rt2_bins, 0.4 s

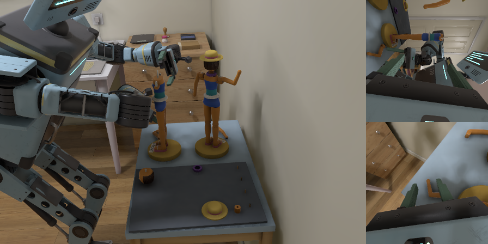R 395 156 65, 44 54 -72, 77 -64 0, 48. L 442 271 242, -12 -99 -6, -22 -4 97, 110. Base. Camera 595 -1066 741, -6 87 -49, 100 4 -5

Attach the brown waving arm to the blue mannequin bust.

0 128 128 114 128 128 128 144 128 128 128 128 128 128 0 128 128 128
